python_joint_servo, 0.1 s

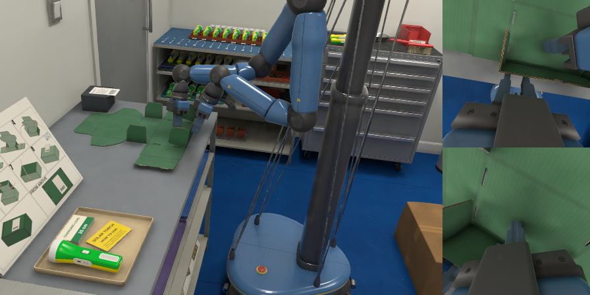R joints -28 21 71 17 -85 -14, 501 77 17, -2 31 -95, 66 -71 -25, 0. L joints -18 -14 122 -8 -90 22, 405 141 76, 34 3 -94, 10 -100 0, 24. Torso joints 737. Base. Camera 59 1459 744, 16 -86 -48, -97 -22 7
right.servo_j([-0.481, 0.364, 1.239, 0.294, -1.477, -0.249])
right.gripper.move(0.000)
left.servo_j([-0.315, -0.237, 2.130, -0.134, -1.576, 0.389])
left.gripper.move(0.024)
torso.move(0.737)
base.move(0.000, 0.000, 0.000)

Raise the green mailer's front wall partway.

right.servo_j([-0.481, 0.363, 1.213, 0.295, -1.462, -0.252])
left.servo_j([-0.293, -0.166, 2.194, -0.131, -1.716, 0.358])
